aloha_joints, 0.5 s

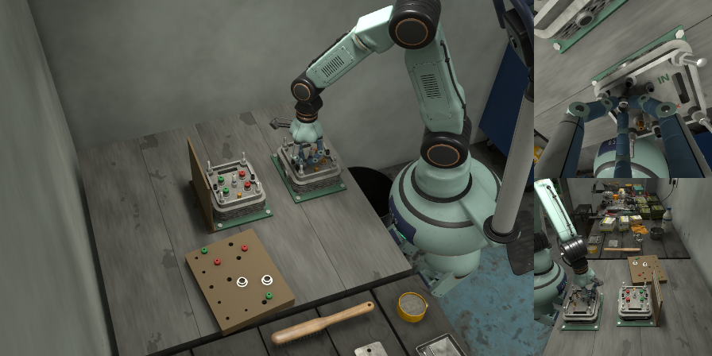R joints 38 9 128 18 39 98, 275 -201 100, 3 9 -100, -86 -50 -7, 16, tips 0 -15 147, 14 8 147, -14 8 147. Torso joints 238. Base. Camera 791 885 1287, -24 -64 -73, -94 34 1
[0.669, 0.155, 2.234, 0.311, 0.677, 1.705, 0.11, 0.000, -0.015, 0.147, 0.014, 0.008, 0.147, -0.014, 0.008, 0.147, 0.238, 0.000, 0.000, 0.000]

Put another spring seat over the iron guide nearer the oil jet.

[0.666, 0.194, 2.245, 0.332, 0.627, 1.690, 0.01, 0.000, -0.009, 0.144, 0.007, 0.004, 0.143, -0.007, 0.004, 0.143, 0.238, 0.000, 0.000, 0.000]
